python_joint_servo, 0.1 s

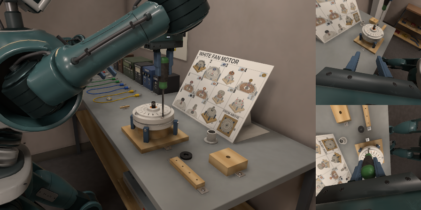R joints 123 28 -100 99 -60 92 -22, 411 -86 263, 0 0 -100, -100 -2 0, 29. L joints 93 104 -90 137 -50 48 -48, 325 230 194, 33 -77 -55, -92 -40 1, 48. Torso joints 323. Base. Camera 50 -731 436, 44 82 -36, 88 -47 0
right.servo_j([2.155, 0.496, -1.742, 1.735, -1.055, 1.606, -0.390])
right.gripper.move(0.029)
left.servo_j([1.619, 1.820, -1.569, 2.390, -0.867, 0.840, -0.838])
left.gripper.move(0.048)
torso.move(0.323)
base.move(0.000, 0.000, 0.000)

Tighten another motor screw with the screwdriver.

right.servo_j([2.200, 0.491, -1.806, 1.739, -1.013, 1.564, 0.109])
right.gripper.move(0.001)
left.servo_j([1.619, 1.819, -1.568, 2.389, -0.867, 0.841, -0.836])
